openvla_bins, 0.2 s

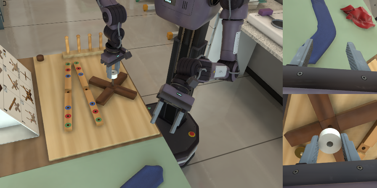R -129 -94 1221, -9 74 67, -62 48 -62, 39. L 70 98 855, -43 88 -19, -88 -45 -13, 60. Base. Camera 1674, 9 -75 -66

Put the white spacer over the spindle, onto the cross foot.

129 129 128 128 128 128 1 128 128 128 128 128 128 139 128 128 128
